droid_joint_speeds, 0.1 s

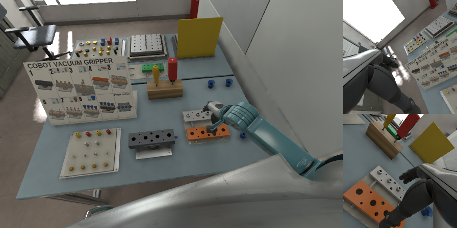R joints -9 35 -14 124 7 -70 40, 368 -281 112, 3 0 -100, 99 -14 2, 96, tips 15 -12 123, 24 105 124, 6 106 125. L joints 93 57 -44 101 74 -108 34, 458 339 563, 0 0 -100, -100 0 0, 72, tips 15 12 123, 15 -106 124, 6 -44 75. Torso joints 508. Base. Head -17 56. Camera 88 -21 673, 53 -17 -83, -30 -96 0

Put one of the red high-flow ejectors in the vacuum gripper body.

[0.01, 0.01, -0.01, 0.00, 0.00, -0.11, 0.09, 0.00, 0.000, 0.000, 0.000, 0.000, 0.000, 0.000, 0.000, 0.000, 0.000, 0.01, -0.01, 0.00, -0.01, 0.00, -0.01, -0.01, 0.25, 0.000, 0.000, 0.000, 0.000, 0.000, 0.000, 0.000, 0.000, 0.000, -0.004, 0.000, 0.000, 0.00, 0.00, 0.00]
